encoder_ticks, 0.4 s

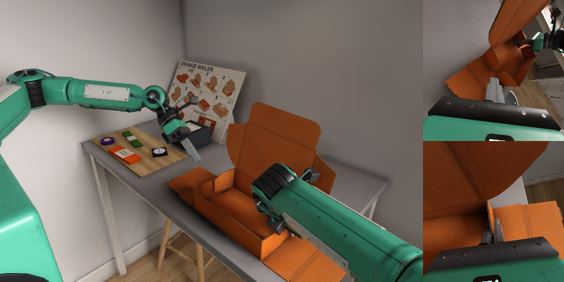R joints 84 40 -93 112 -125 74 79, 619 -135 22, 49 6 -87, -1 -100 -7, 2. L joints 98 57 -101 105 -58 49 -8, 591 170 114, 11 -68 -72, -72 -56 42, 0. Torso joints 514. Base. Camera 122 -395 525, 62 65 -44, 72 -69 -2
2998,2507,991,3326,625,2892,2948,2,3159,2692,898,3247,1389,2608,1958,0,514,0,0,2048

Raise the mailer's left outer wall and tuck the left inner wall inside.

2979,2523,997,3330,614,2852,2961,0,3160,2769,862,3216,1467,2615,2115,0,513,0,0,2048
